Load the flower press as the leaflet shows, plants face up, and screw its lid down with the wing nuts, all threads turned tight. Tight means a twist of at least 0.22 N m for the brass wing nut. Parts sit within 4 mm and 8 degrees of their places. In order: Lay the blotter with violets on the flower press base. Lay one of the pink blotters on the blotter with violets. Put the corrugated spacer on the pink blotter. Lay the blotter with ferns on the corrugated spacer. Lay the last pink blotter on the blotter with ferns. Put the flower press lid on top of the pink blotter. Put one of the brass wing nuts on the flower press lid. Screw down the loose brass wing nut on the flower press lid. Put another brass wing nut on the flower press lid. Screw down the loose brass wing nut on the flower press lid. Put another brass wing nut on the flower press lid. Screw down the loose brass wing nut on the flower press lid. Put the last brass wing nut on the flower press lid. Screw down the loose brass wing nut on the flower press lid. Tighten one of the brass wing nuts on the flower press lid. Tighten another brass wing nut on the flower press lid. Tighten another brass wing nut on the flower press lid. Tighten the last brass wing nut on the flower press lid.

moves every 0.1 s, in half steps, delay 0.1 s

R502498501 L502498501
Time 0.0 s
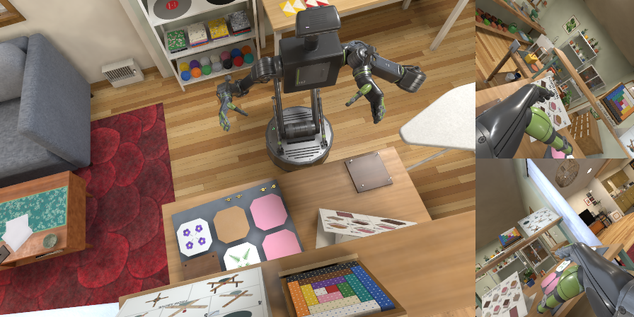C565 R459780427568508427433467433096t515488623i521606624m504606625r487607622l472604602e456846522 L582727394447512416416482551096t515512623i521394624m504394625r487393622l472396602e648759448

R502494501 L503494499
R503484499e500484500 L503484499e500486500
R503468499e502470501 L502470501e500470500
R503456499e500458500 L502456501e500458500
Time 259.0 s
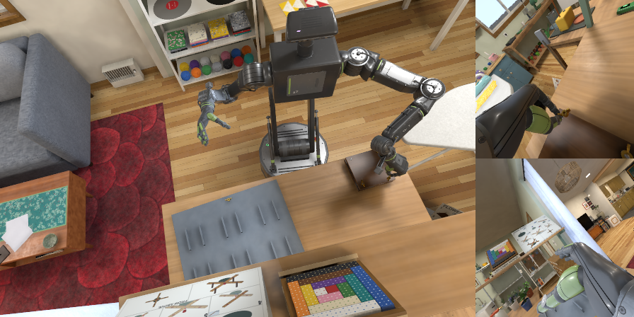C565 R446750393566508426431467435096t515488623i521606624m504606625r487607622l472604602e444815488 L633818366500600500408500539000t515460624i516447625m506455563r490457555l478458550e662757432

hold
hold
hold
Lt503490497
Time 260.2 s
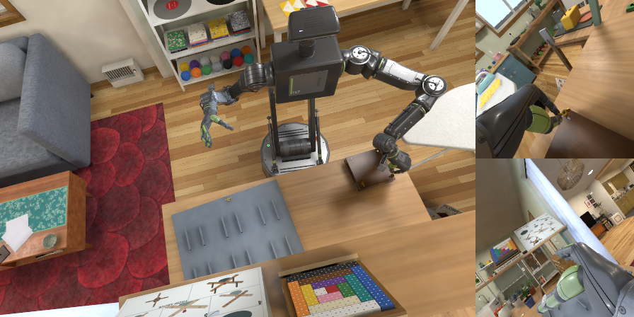C565 R447750392567508426432467434096t515488623i521606624m504606625r487607622l472604602e444815488 L634819368504600498408504538000t516460624i516447625m506455563r490457555l478458550e663758433

hold
Lt501489496
hold
hold
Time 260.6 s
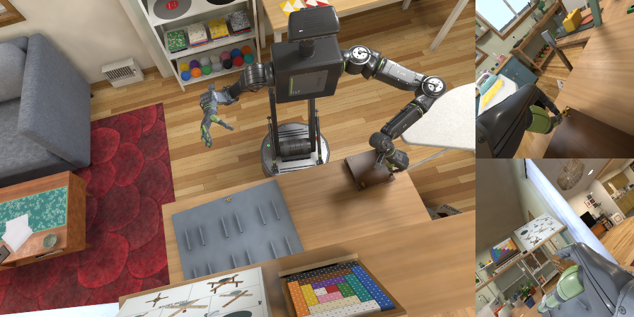C565 R447750392567508426432467434096t515488623i521606624m504606625r487607622l472604602e444815488 L634820369506600497408507538000t516460624i516447625m506455563r490457555l478458550e662759433

L502502501
L502506501503500499500
L503508502
L503506502
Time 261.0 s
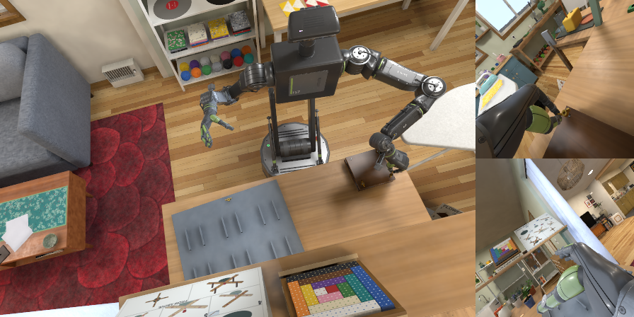C565 R447750392567508426432467434096t515488623i521606624m504606625r487607622l472604602e444815488 L634820369506600498408506538000t515460624i516447625m506455563r490457555l478458550e662759433

L503504502
L502504504
L501506503
L499506502
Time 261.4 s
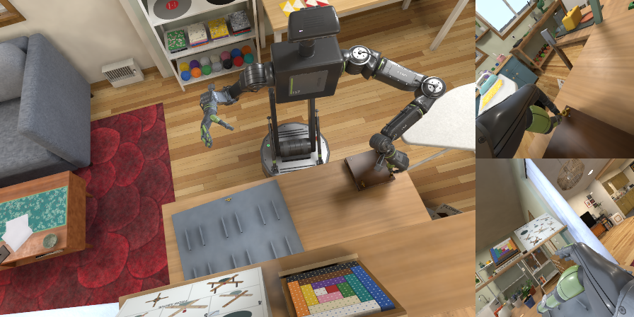C565 R447750392567508426432467434096t515488623i521606624m504606625r487607622l472604602e444815488 L635822370506600498408506538000t515460624i516447625m506455563r490457555l478458550e662759433

L500506500
L500506500t501492497i501507497
Lt500497499i500502499
Lt500501500i500499500
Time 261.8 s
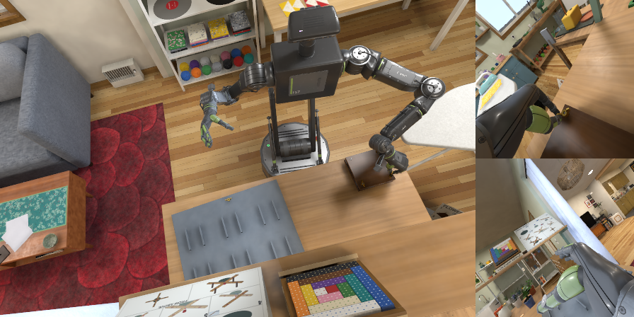C565 R447750392567508426432467434096t515488623i521606624m504606625r487607622l472604602e444815488 L634824370506600498408506538000t515460624i516446625m506455563r490457555l478458550e662760433

Lt500503500i500497500
Lt500505500i499495500
Lt500509500i499491500m500501505r500502504l500502504
Lt500507500i499493500m500501504l500501503
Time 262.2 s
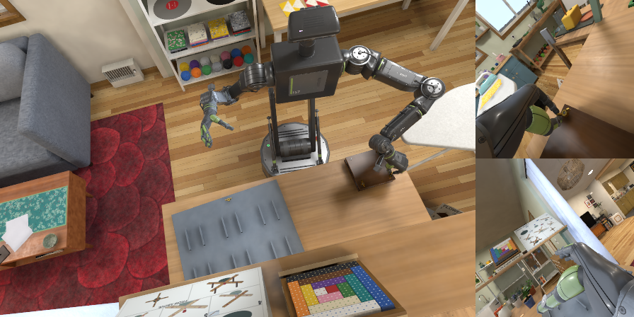C565 R447750392567508426432467434096t515488623i521606624m504606625r487607622l472604602e444815488 L634824370506600498408506538000t515464624i516442625m506455563r490457556l478458551e662760433

Lm500501508r500502507l501502506
Lm500500505l501501503
Lr500500502l500500502
Lm500500502r500500502l500500502
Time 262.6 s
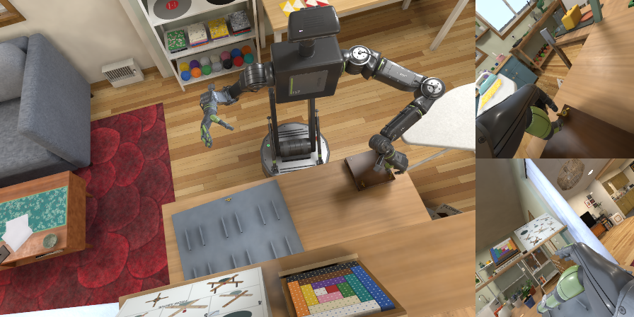C565 R447750392567508426432467434096t515488623i521606624m504606625r487607622l472604602e444815488 L634824370506600498408506538008t515469624i515436625m507457571r490459563l478460557e662760433

Lm500500502r500500502
Lm500500502r500501503
L500498500500508500500m500500502r500500502l500500502
L497500494503546506500r500500501
L494502487507588511500
L494500487505610507500t501493498i501507498l501500500e541478581
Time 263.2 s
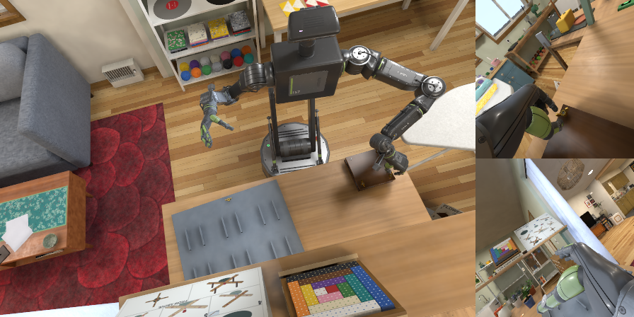C565 R447750392567508426432467434096t515488623i521606624m504606625r487607622l472604602e444815488 L634824369504600499414504551008t515470624i515436625m507457573r490459566l478461559e664760436

L494498490501612503500t500499500i500502500e534478577
L496496495497600501500t501490498i502510497m500500499r500500499l501500499e526484568
L498496499497588501500t502481493i504521492m500500497r500500497l500500497
L497498501500580500500t503474489i505527487
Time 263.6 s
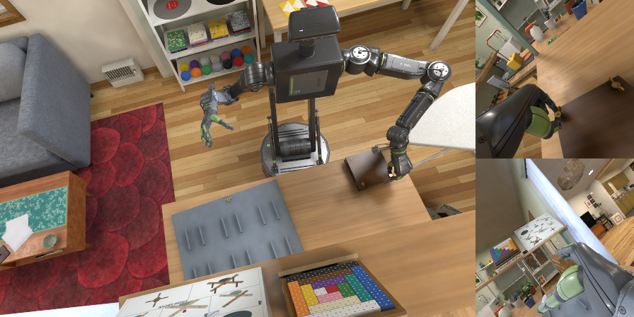C565 R447750392567508426432467435096t515488623i521606624m504606625r487607622l472604602e445815488 L633824367500600500482500598001t516464623i516439625m507457573r490459565l479461559e672755453

L496500502500572500500t500486494i502519492m500500497r500500497
L498502503500566500500t500491497i501512495m500500497r500500497l501499498e503490506
L501502503500562500500t500494498i502509497m500500497l501499498
L501502503500562500500t500499500i501504499m500500497r500500497l501499498
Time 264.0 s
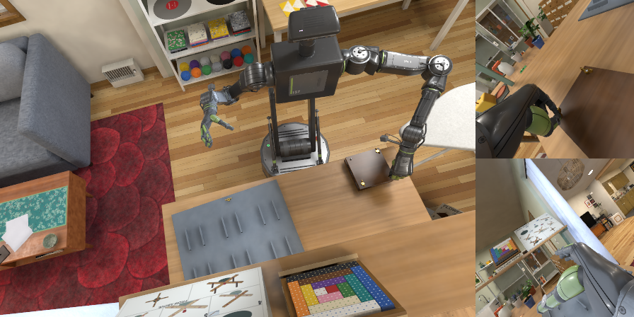C565 R447750392567508426432467435096t515488623i521606624m504606625r487607622l472604602e445815488 L633824366500600500528500596000t517458621i516445623m507457570r490460562l479460556e672754455

L502504501500564500500t499502501i500501500m500500497l500500498
L502504501501564498500t498505501i499499500m500500497r500499497l500500498
L501504503501568498500t498506502i499497501m500499498e489526471
L502504501501584498500t497507502i499496501m500499500r499499500e481540452
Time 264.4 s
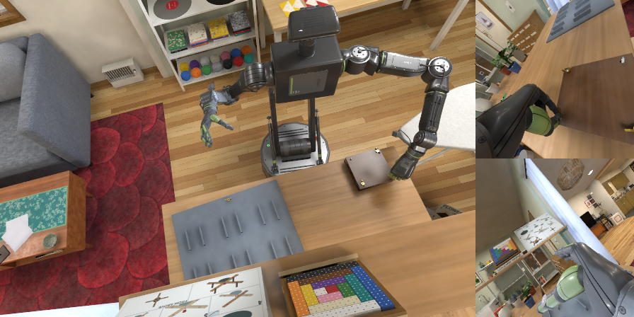C565 R447750392567508426432467435096t515488623i521606624m504606625r487607622l472604602e445815488 L633824366501600500572500569000t518459621i516444623m507456565r491459558l479459553e671756450

L503506502503602499500i499497501m499500502r499500502l500500501
L501506503503612499500m499500503r500500503l500500502
L499506502503616499500m500501503r500500503l500501503
L498508503503616499500t499499500i500501501e436508403
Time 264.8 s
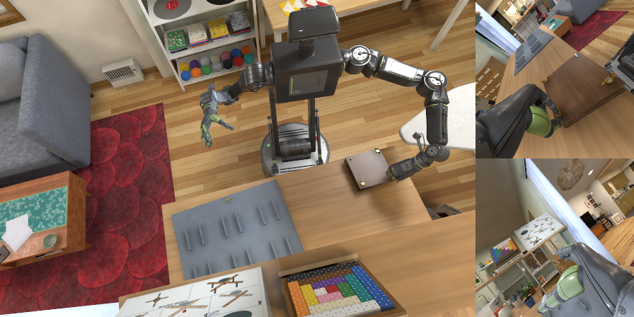C565 R447750392567508426432467435096t515488623i521606624m504606625r487607622l472604602e444815488 L633823366501600499599500512001t516465623i516442624m506456567r490459560l479459554e665761439

L497506505503606499500m500500501l500500501e436496415
L500500504503528499500t500499500i500499500m500499499r500500499l500499499
L501492505503440499500t500500499i499497500
L503480506500392500500t500502500i499495500e566488591
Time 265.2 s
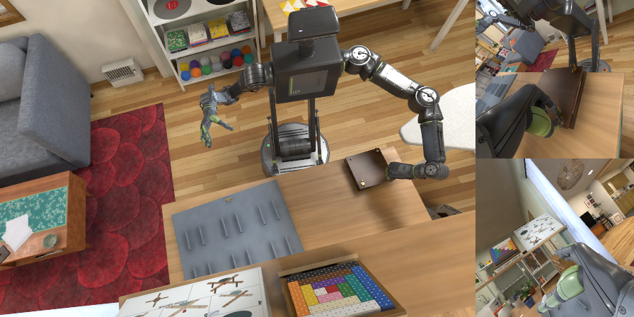C565 R446750391567508426432468434096t515488623i521606624m504606625r487607622l472604602e445815488 L632823366500600500589500454000t516466624i516445624m506456568r490459561l478460556e656762424

L503472506499382502500e565476604
L500478504499386502500t500504500m500501501r500500501l500501501e551474596
L496488502499396502500t500503501i500497501m500501503r500500502l500500502
L494494499498408503500m500501504
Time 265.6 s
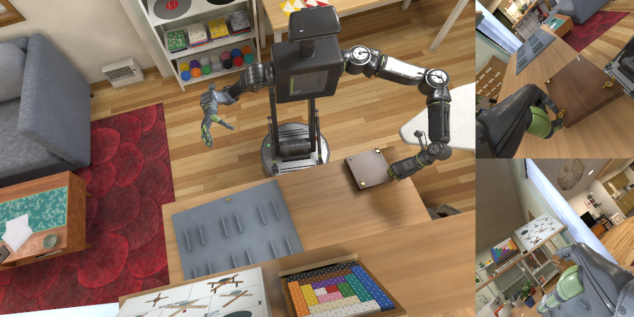C565 R447750392567508426432467434096t515488623i521606624m504606625r487607622l472604602e444815488 L634820367501600500594499534005t516468624i516440624m507456568r490459561l478460555e668758444

L496498500499420502500t499501501i499497501m499500505r500500502l501500502
L497498501499428502500m500500502r500500502l500500502
L499498502499430502500m500500502r500500502
L499498502499432502500r500500502l500500501
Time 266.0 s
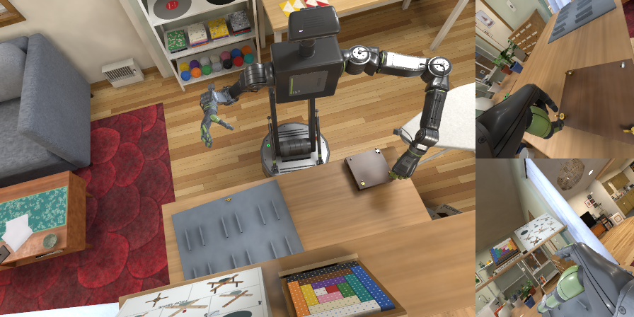C565 R447750392567508426432467434096t515488623i521606624m504606625r487607622l472604602e444815488 L633819367501600500557499582008t515470625i515437625m506457573r490459563l478460557e672755455

L497498501500432500500
L498498499500432500500r500501501
L499498497500426500500r500501501l501501501
L499498497499416502500
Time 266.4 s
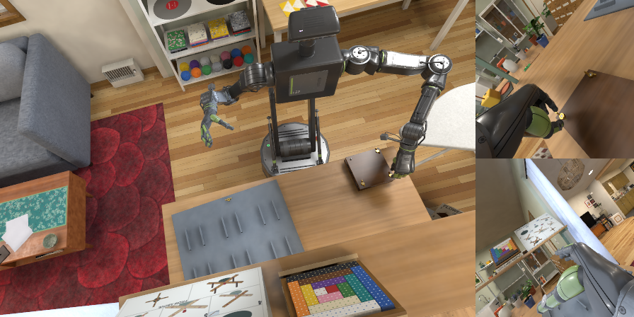C565 R447750392567508426432467435096t515488623i521606624m504606625r487607622l472604602e444815488 L633819367500600500510500599008t515470625i515437625m507457574r490459565l478460558e672755456

L501498498499408502500
L501498498500398500500
L500500500500386500500e462512409
L501500498500380500500
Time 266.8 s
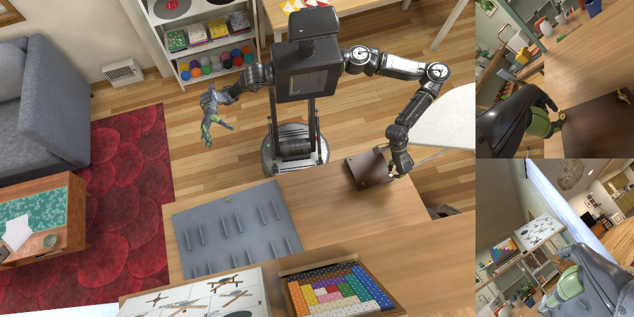C565 R447750392567508426432467435096t515488623i521606624m504606625r487607622l472604602e444815488 L633819367500600500446500584008t515470625i515437625m507457574r490460566l479461559e669758446

L501500498502382501500
L499502502503420499500
L498500503503466499500
hold
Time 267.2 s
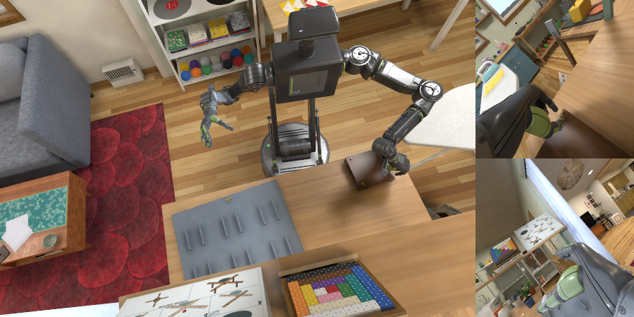C565 R447750392567508426432468435096t515488623i521606624m504606625r487607622l472604602e445815488 L633819366500600499403500523008t515470625i515437625m507457574r490460566l479461559e660762429

hold
hold
hold
L499518502500508500500
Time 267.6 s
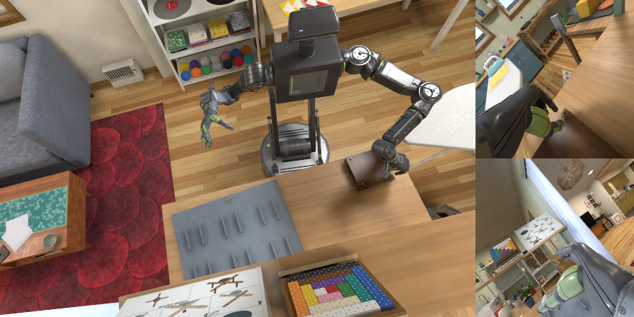C565 R447750392567508426432467435096t515488623i521606624m504606625r487607622l472604602e445815488 L633819367500600500402500519008t515470625i515437625m507457574r490460566l479461559e659762428

L498534503500520500500t500498499e507504511
L498526503500556500500t501493498i501504499e524492535
L500506500500596500500t500499500i500502500e545482570
L501498503500616500500t500494499i501506499r500500499
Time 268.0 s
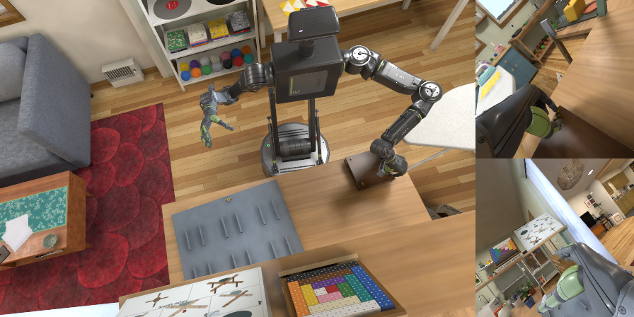C565 R447750392567508426432467434096t515488623i521606624m504606625r487607622l472604602e444815488 L632824366500600500408500538006t515468624i515437625m507457574r490460566l479461559e661762432

L500496504498618499500t501487496i502513496m500500497r500500497l500500497
L500498504498606499500t501482493i503517493
L501498503500596500500t499489496i502514495m500500497r500500497l501500497e524474562
L499498502500586500500t499494498i502511497m500500497r500500497l501499498
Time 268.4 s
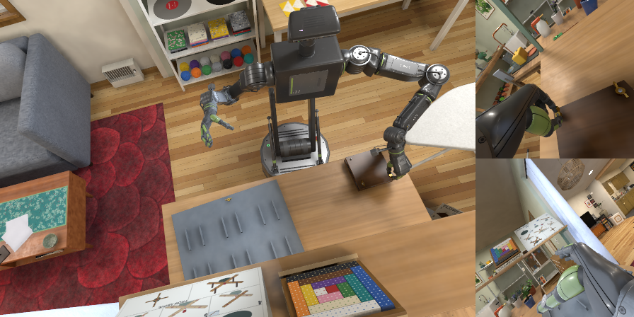C565 R447750392567508426432467434096t515488623i521606624m504606625r487607622l472604602e445815488 L633825367501600501474500596000t517462623i516439625m507457571r490460563l479461557e671757452

L499498502499576502500i502510497m500500497r500500497l501499498
L499498502499568502500t499495499m500500497r500500497l500500498
L499498502499564502500t499498500i501507498m500500497r500500497l500500498
L499498502500564500500t499499500i500506499m500500497l500500498
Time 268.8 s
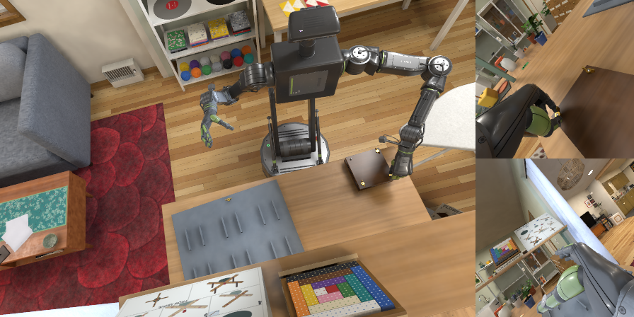C565 R447750392567508426432467434096t515488623i521606624m504606625r487607622l472604602e444815488 L633825367500600500528499596000t515463623i516439625m507457568r490460560l479460554e672755456

L500498500500564500500t499500500i500504499m500499498r500499499l500499499
L502498501500564500500t500501500i501503499m500499500r499498500
L500498500498566499500t499502500i500502499m500500502r499499502l500500502e491524476
L500500500499580497500i500501499m500500503r500500503
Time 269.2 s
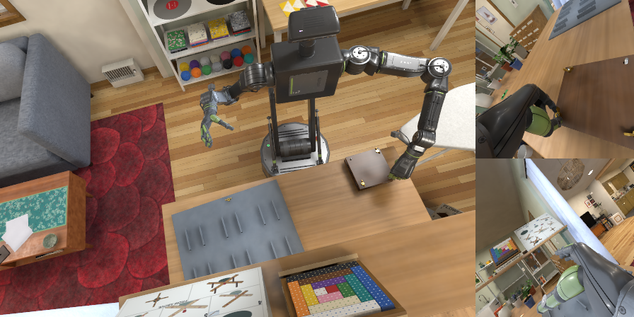C565 R447750392567508426432467435096t515488623i521606624m504606625r487607622l472604602e444815488 L633824367500600500564499577002t516464624i515438625m507456566r490459558l479459553e671756453

L501500503501594498500t498502501i500501500m499501504r500500503l500501503
L499500502500606500500t499499500i501504499
L499500502500614500500i501505499m500500501
L498500503501620498500t501497499i501504499m500499499r500500499l501500500
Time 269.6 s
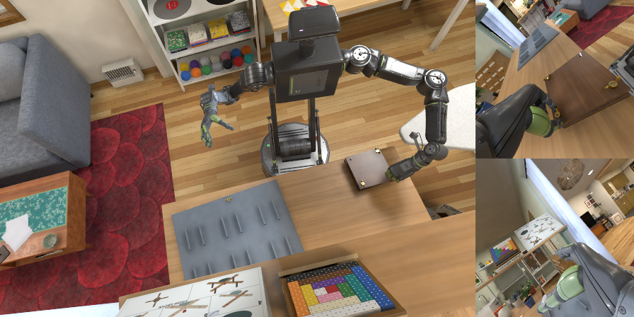C565 R447750392567508426432467435096t515488623i521606624m504606625r487607622l472604602e445815488 L633825366500600499599500510004t515466624i515438625m506457570r490459562l478460556e663763436

L500498504502618497500l501500499e432500401
L501492503501558498500t500499500i500501500
L502484504501464498500t499500500i500499500m500501501r500500501l499500500
L503476506500400500500t499502500i500497500r500500501
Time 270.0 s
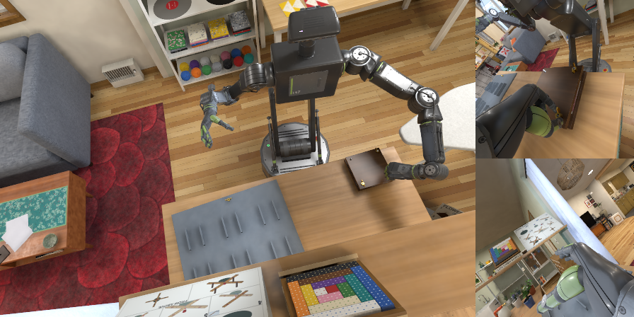C565 R446750391567508426432468434096t515488623i521606624m504606625r487607622l472604602e444815488 L632824366500600500590500456003t516466624i516439625m506456569r490459561l479460555e658763427

L503472506499380502500t499504500i499498500l500500501e566480602
L501476503499382502500t500504500i499498500m500500502r500500502l501500502e555474601
L497486501499392502500t500503500m500500502e540480587
L496494500496402502500m500500502r500500502e529482574
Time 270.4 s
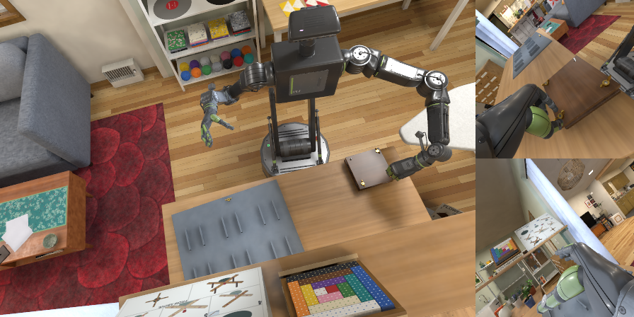C565 R447750392567508426432467435096t515488623i521606624m504606625r487607622l472604602e445815488 L633820367501600501596499528007t515469624i515437625m506457570r490459562l478460556e668760443

L496496500496414502500m500500502r500500502l500500502
L497496501499426502500m500500502
L499498502499432502500r500500502
L497498501499432502500m500499502
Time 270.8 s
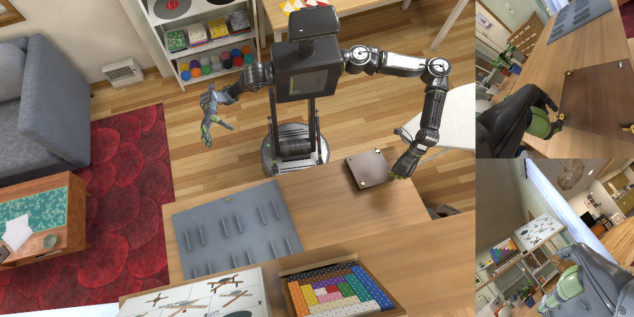C565 R447750392567508426432467435096t515488623i521606624m504606625r487607622l472604602e445815488 L633820367501600500559499581009t515470624i515436625m507457573r490459565l478460559e672756455

L497498501499430502500l501501501
L497498501500430500500
L500498500500428500500
L499498497500420500500
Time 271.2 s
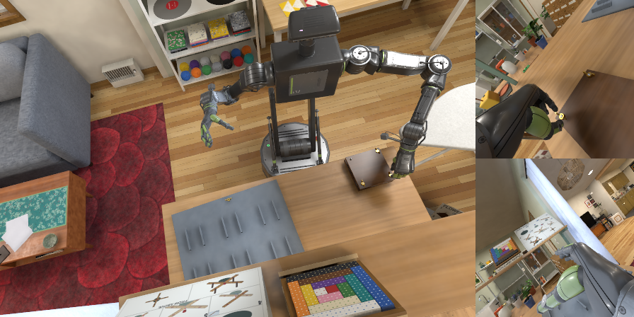C565 R447750392567508426432467435096t515488623i521606624m504606625r487607622l472604602e445815488 L632820367500600500506500600009t515470624i515436625m507456574r490459566l479461560e672757456

L499498497500410500500
L499498497499400502500
L501498498499388502500e463516412
L500500500502380501500
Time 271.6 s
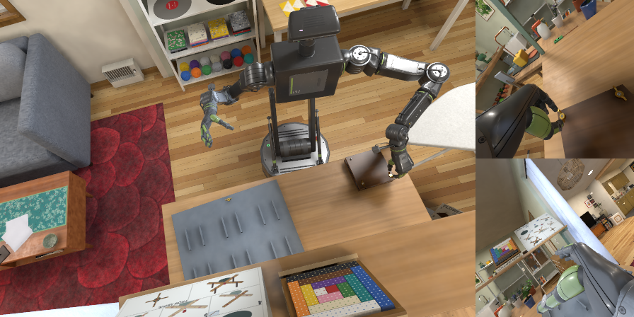C565 R447750392567508426432467435096t515488623i521606624m504606625r487607622l472604602e445815488 L632819367499600500441500581009t515470624i515436625m507456574r490459566l479461560e667760443

L500500500503380499500
L500500500501410498500
L499500502501458498500
hold
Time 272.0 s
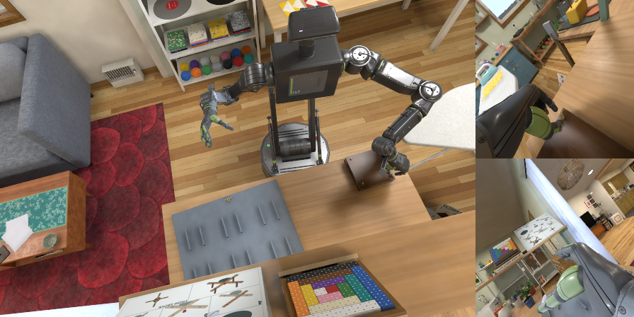C565 R447750392567508426432467434096t515488623i521606624m504606625r487607622l472604602e444815488 L632819366500600499402500521009t515470624i515436625m507456574r490459566l479461560e659764429

hold
hold
hold
L500518500500504500500
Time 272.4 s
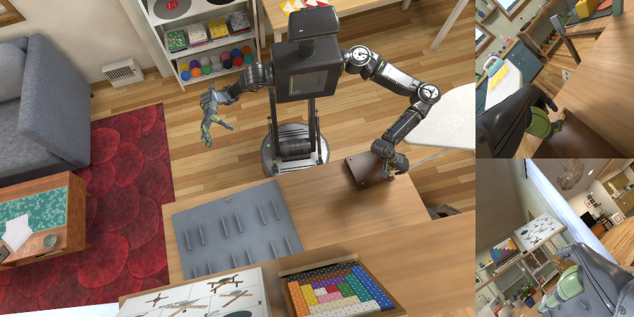C565 R447750392567508426432467434096t515488623i521606624m504606625r487607622l472604602e444815488 L633820367500600500402500520009t515470624i515436625m507456574r490459566l479461560e659764429

L500534500500516500500t500498500i500502500
L502526501500556500500t501492498i501507498m500500499r500500499l500500499e526494538
L501508503500596500500t500498500i500502500m499500500r500501500e544476567
L501498505500614500500t501490498i501508498m500500499r500500499e554468591
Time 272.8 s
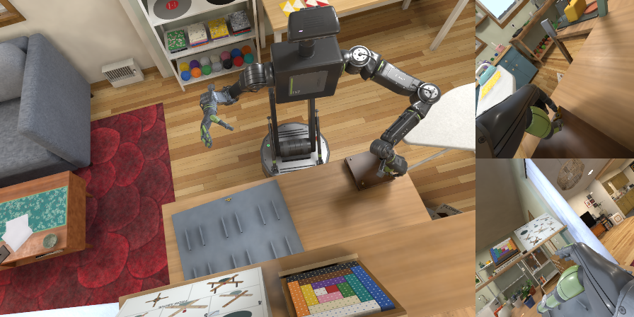C565 R447750392567508426432467434096t515488623i521606624m504606625r487607622l472604602e444815488 L632825366500600500407500538006t515468624i515439625m507456574r490459566l479461560e661765432

L500496504500618500500t501481493i503518493m500500497r500500497l500500498
L500496504500608500500t501476490i504524489l501500497
L501498503500598500500t500483493i504521491m500500497r500500497
L499498502499588502500t499488496i501517494m500500497r500500497l501499497e515480543
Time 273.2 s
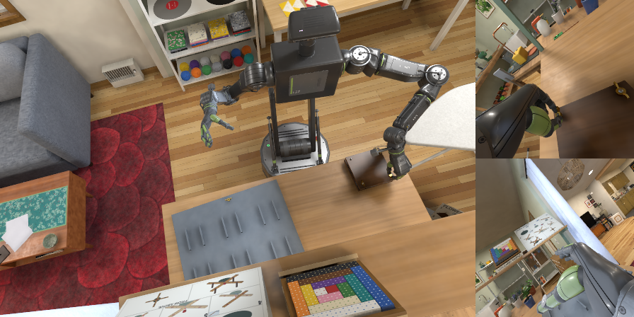C565 R447750392567508426432467434096t515488623i521606624m504606625r487607622l472604602e444815488 L633825367501600501465499594000t517462622i518440624m506456572r490460564l479461558e670759450

L498500503499576502500t502491497m500500497r500500497
L502502504500568500500t503494498i500508497m500500497r500500497l500500498
L503502502500564500500t502499500i500504499m500500497r500500497l500500498
L503502502500562500500t501502501i499500500m500500497l500500498
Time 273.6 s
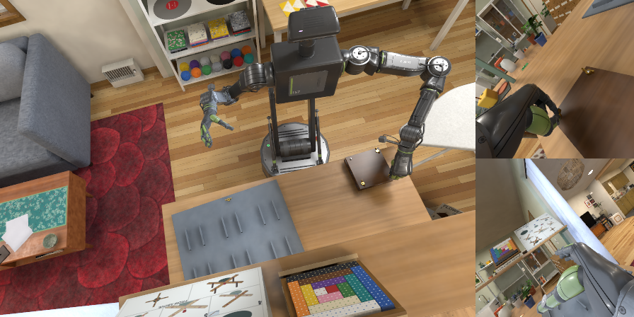C565 R447750392567508426432467435096t515488623i521606624m504606625r487607622l472604602e444815488 L632824367501600500529500596000t516458622i517445623m507456568r490460560l479461554e672756456

L502502504500564500500t500505501i499498500m500500497r500499498l500499498
L503504502500564500500t499506502i500497501l500499499
L502504501500566500500t498507502i499496501m500500501r499499501l500499501
L500504500501580498500i499498501m500500503r499499502l500500502
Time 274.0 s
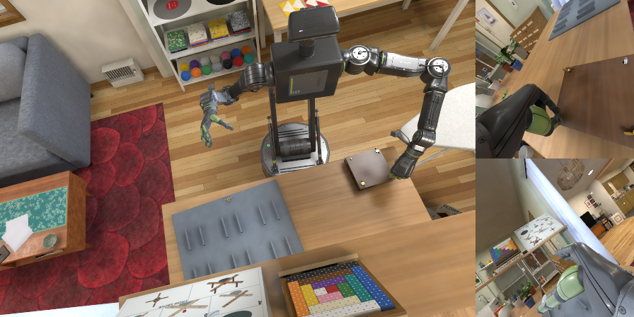C565 R447750392567508426432467435096t515488623i521606624m504606625r487607622l472604602e444815488 L633824367500600499569500572000t518460622i516443624m507456565r491459558l479460552e671758452

L499504502503594499500i499498501m500500504r500500503l500500503
L499506502503604499500i500498501m500500504r500500503l500501503
L498506503503614499500m500500503r500501503
L498506503504618498500m500500503r500501503l501501502
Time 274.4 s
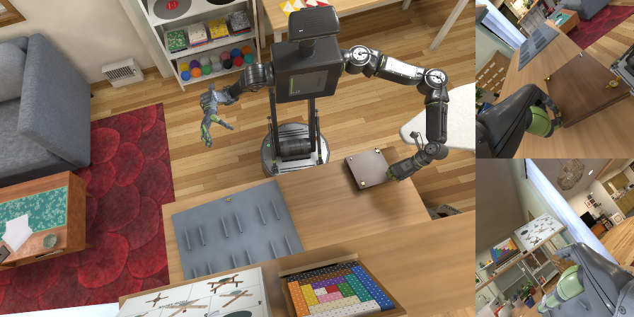C565 R447750392567508426432467435096t515488623i521606624m504606625r487607622l472604602e444815488 L633824366500600499599500511001t516465624i516442624m507456569r490459561l478460556e664762436

L498506503504620498500t499501500i500498501r500500502
L500502504503560499500i499497501l501500501
L501494505503464499500t499503500i499495501m499500502r500500502l500500502e522492526
L503482506500400500500t499504501i499495501
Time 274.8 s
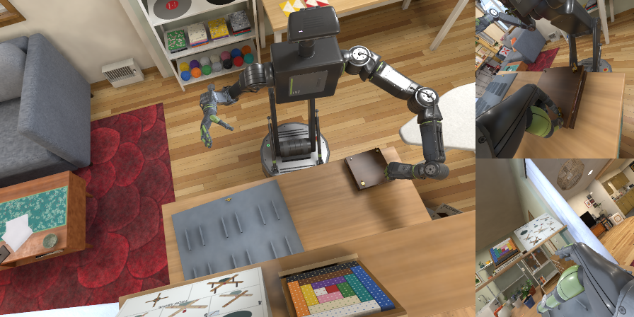C565 R446750391567508426432468434096t515488623i521606624m504606625r487607622l472604602e444815488 L632824366500600499588500452003t516467624i516441625m507456571r490459564l479461557e655764424

L503470506499380502500i500496500m500500502r500500502l500500502
L500474504499384502500t500503500i500497500r500500501e554478603
L497484501499392502500e540474587
L496492500498402503500t500500499i499500501
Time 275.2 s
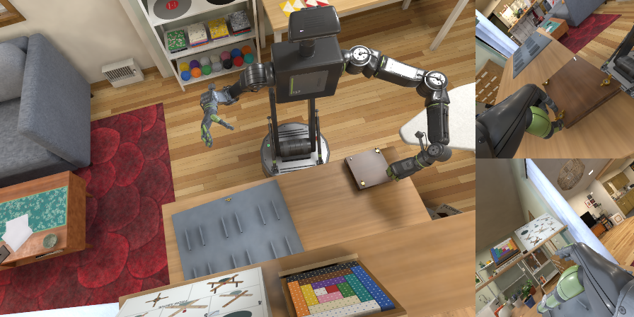C565 R447749392567508426432467434096t515488623i521606624m504606625r487607622l472604602e444815488 L633820367501600500596499528009t515470625i516436625m506456574r490459566l479461559e668760443

L496496500498416503500
L497498501499426502500t500499500
L499498502499430502500
L498498503499432502500i500500499
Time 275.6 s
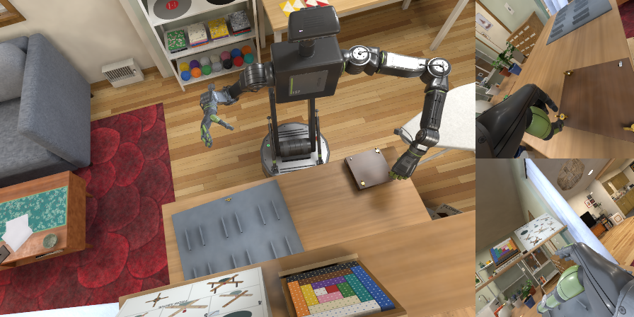C565 R447750392567508426432467435096t515488623i521606624m504606625r487607622l472604602e444815488 L633820367501600500559499581009t515470624i515436626m507456574r490460566l479461560e672757455

L497498501499432502500
L498498499500432500500
L498498499500428500500
L498498499500418500500
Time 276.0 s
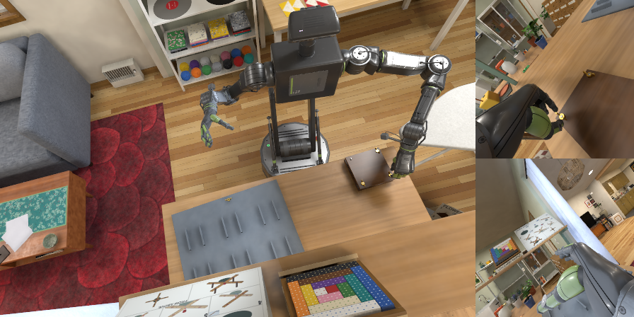C565 R447750392567508426432467435096t515488623i521606624m504606625r487607622l472604602e444815488 L633820367500600500513500599009t515470624i515437625m507456574r490460566l479461560e672756457

L501498498499410502500
L501498498499400502500
L499498497500388500500e464514410
L499500497500380500500
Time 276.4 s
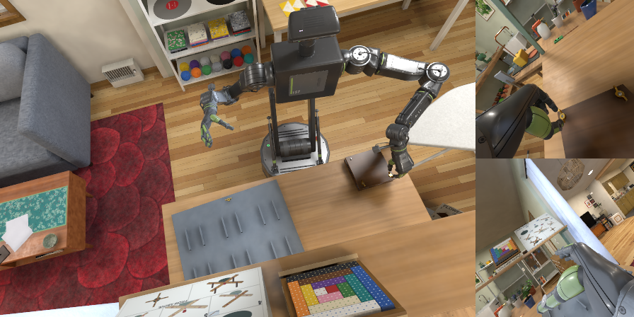C565 R447750392567508426432467435096t515488623i521606624m504606625r487607622l472604602e444815488 L633819367499600500450500586009t515470624i515436625m507456574r490460566l479461560e670760448

L501500498500378500500
L499502502503410499500
L498500503503458499500
hold
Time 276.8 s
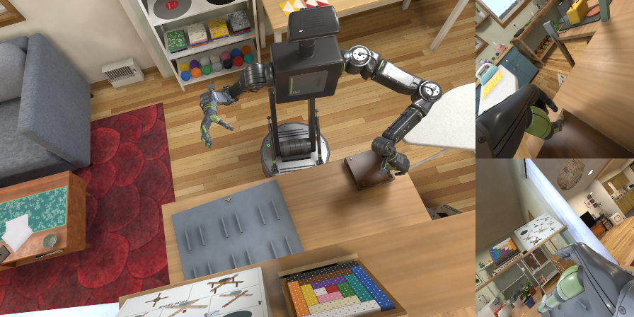C565 R447750392567508426432468434096t515488623i521606624m504606625r487607622l472604602e444815488 L632820367500600499402500521009t515470624i515436625m507456574r490460566l479461560e659764429

hold
hold
hold
L500518500500510500500
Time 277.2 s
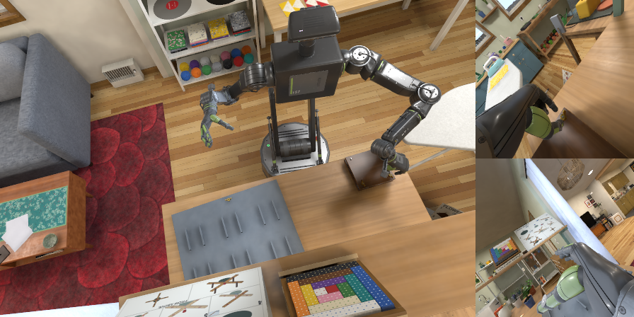C565 R447750392567508426432467434096t515488623i521606624m504606625r487607622l472604602e444815488 L633820367500600500402500519009t515470624i515436625m507456574r490460566l479461560e659764429

L502534501500528500500
L501526503500564500500t500493498i501507498m500500499r500500499l500500499e531490546
L501508503500598500500t500498500i500502500m500501500r500500501l501500500e546478573
L501498503500614500500t501490497i502509497m500500499r500500499l500500499e550470589
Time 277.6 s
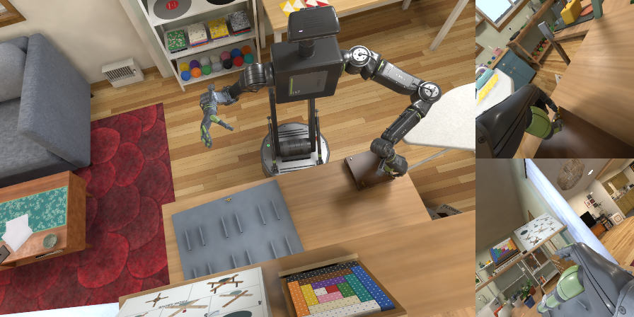C565 R447750392567508426432467434096t515488623i521606624m504606625r487607622l472604602e444815488 L632825367500600500414500551005t515467623i516439624m507456573r490460565l479461559e665763438

L500496504500614500500t502481493i504519493m500500497r500500497l500500497
L499496502498606499500t502476490i505525489m500500497l501500497
L499498502498594499500t501480492m500500497r500500497
L498500503500586500500i503520491m500500497r500500497l501499498e514480540
